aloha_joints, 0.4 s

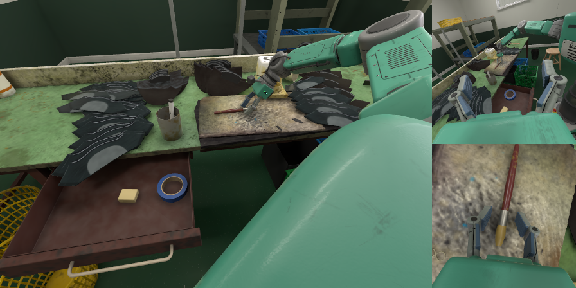R joints 118 75 29 69 150 55 -90, 486 -649 163, 33 45 -83, 80 -60 0, 47. L joints 139 29 28 93 49 -73 63, 501 112 546, -19 -98 -7, -98 19 0, 116. Torso joints 240. Base. Camera 100 -62 625, 49 -51 -70, -72 -70 0
[2.420, 0.515, 0.480, 1.621, 0.858, -1.270, 1.102, 1.00, 2.063, 1.313, 0.502, 1.205, 2.616, 0.961, -1.569, 0.40, 0.240, 0.000, 0.000, 0.000]

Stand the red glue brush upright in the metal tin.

[2.419, 0.514, 0.480, 1.620, 0.858, -1.270, 1.102, 1.00, 2.062, 1.314, 0.502, 1.204, 2.618, 0.963, -1.572, 0.00, 0.240, 0.000, 0.000, 0.000]
